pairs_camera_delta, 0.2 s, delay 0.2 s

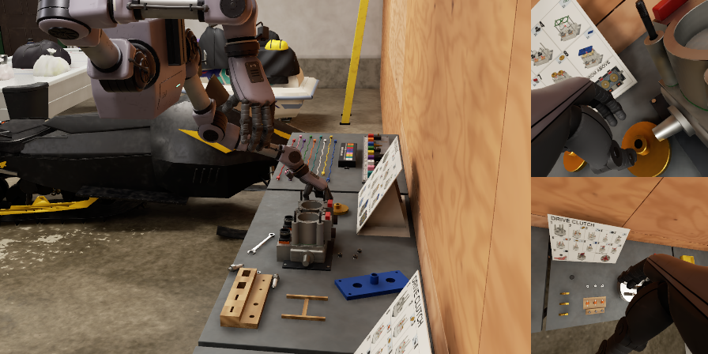R -41 -101 1191, -33 75 57, 63 63 -46, 96, tips 15 -12 123, 26 105 124, 5 106 125, -16 106 122, -40 102 103. L 194 113 2276, 3 94 33, -99 -3 16, 42, tips 15 -18 124, 23 -75 125, 5 -75 125, -11 -40 66, -27 -38 59. Base. Camera 1753, -2 -94 -33

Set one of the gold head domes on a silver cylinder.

R: position x=+0 y=+0 z=+0 thumb thumb_x=+0 thumb_y=+0 thumb_z=+0 | L: position x=-2 y=+5 z=+2 rotation rx=+0.1 ry=-0.1 rz=+0.0 grip=+1 thumb thumb_x=+0 thumb_y=+1 thumb_z=+0 index index_x=+0 index_y=+0 index_z=+0 middle middle_x=+0 middle_y=+0 middle_z=+0 ring ring_x=+0 ring_y=-1 ring_z=+0 little little_x=+0 little_y=+0 little_z=+0 | base forward=+0 left=+0 turn_left=+0.0
